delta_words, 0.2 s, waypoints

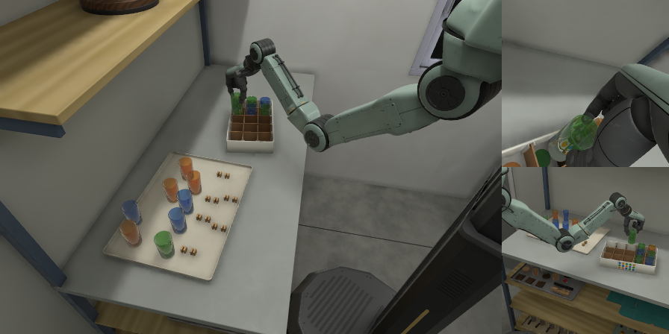R -51 650 1089, -2 100 2, -62 -3 79, 27, tips 19 23 148, 20 85 150, 8 54 76, -14 51 67. Base. Camera 817, 1 69 72, 100 -1 0

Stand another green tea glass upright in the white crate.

R down 63 near 1 tipaway 0 close 15t501512498i501488497m500500500r500500500 B500500500
